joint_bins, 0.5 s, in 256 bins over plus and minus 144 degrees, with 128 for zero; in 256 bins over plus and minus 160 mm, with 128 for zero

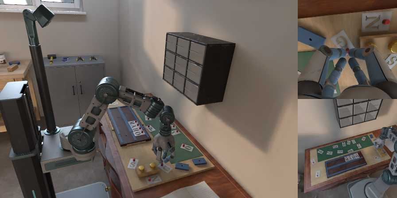R joints 72 -51 22 99 0 59 -151, 480 -302 63, 0 0 -100, -63 78 0, 14, tips 0 -17 158, 17 0 158, 0 17 158, -16 0 157. Torso joints 508. Base. Camera 91 -989 775, 36 83 -43, 93 -37 4

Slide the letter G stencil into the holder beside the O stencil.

128 128 130 130 128 125 128 22 128 128 128 128 128 128 128 128 128 128 128 128 128 128 128 128
